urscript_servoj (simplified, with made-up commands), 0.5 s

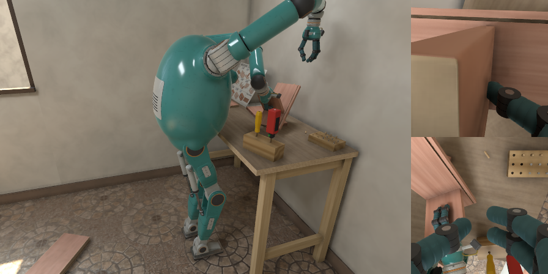R joints 130 53 -106 75 129 -88 119, 510 -154 1171, 0 4 -100, 21 -98 -4, 14, tips 0 -17 146, 12 15 147, -12 15 146. L joints 115 2 -105 97 -110 95 -29, 405 -60 919, 67 36 -65, -56 -32 -76, 11, tips 0 13 144, 12 -15 147, -12 -15 146. Torso joints 484. Base. Camera -434 -1180 1325, 34 85 -41, 93 -37 1
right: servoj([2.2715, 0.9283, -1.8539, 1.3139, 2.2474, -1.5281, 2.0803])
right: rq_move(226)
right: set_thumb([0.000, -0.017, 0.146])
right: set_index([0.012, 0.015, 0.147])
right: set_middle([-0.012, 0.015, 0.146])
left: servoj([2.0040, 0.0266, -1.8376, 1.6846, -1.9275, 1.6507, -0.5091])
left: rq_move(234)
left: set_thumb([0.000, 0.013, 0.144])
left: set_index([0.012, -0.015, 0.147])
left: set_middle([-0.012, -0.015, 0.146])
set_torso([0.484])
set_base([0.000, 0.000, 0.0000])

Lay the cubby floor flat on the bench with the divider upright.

right: servoj([2.2681, 0.9273, -1.8547, 1.3140, 2.2476, -1.5267, 2.0797])
right: rq_move(225)
left: servoj([1.9217, 0.0997, -1.7103, 1.7257, -1.7197, 1.6999, -0.3032])
left: rq_move(255)
left: set_thumb([0.000, -0.026, 0.117])
left: set_index([0.012, 0.023, 0.123])
left: set_middle([-0.012, 0.023, 0.120])
set_base([0.000, 0.000, -0.0002])
